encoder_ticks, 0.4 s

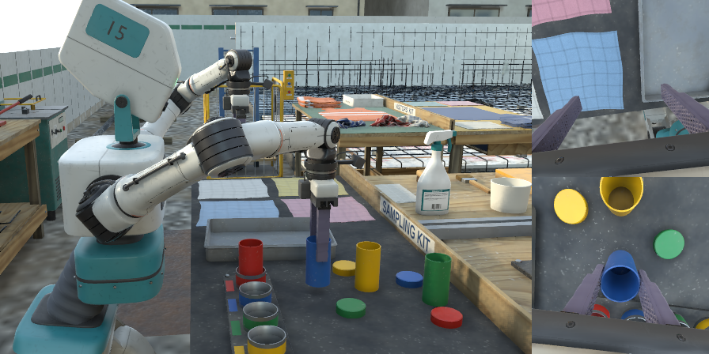R joints 127 33 -118 90 -59 85 -132, 485 -184 100, 0 0 -100, 1 -100 0, 52. L joints 142 58 -102 105 -55 113 -129, 348 293 228, 0 0 -100, 0 -100 0, 128. Torso joints 215. Base. Camera 232 -1326 558, 12 96 -24, 99 -12 0
3496,2422,701,3073,1371,3013,542,52,3659,2710,884,3243,1427,3335,584,128,215,0,0,2048

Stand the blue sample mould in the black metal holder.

3542,2473,715,3115,1388,3061,550,49,3659,2710,884,3243,1427,3335,585,128,215,0,0,2048
